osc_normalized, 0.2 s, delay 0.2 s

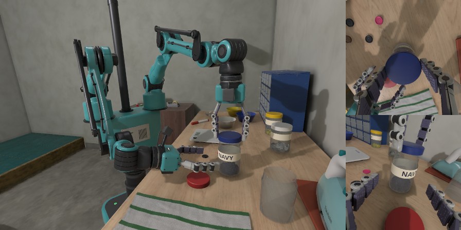R 709 6 67, 30 93 -20, 95 -31 0, 100. L 733 80 135, 0 0 -100, 86 51 0, 73. Camera 1093 -366 349, -81 53 -25, 55 83 -6

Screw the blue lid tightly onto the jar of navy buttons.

[0.059, 0.181, -0.037, 0.000, 0.000, 0.000, -0.72, 0.000, -0.001, 0.000, 0.000, 0.000, 0.000, -0.09]
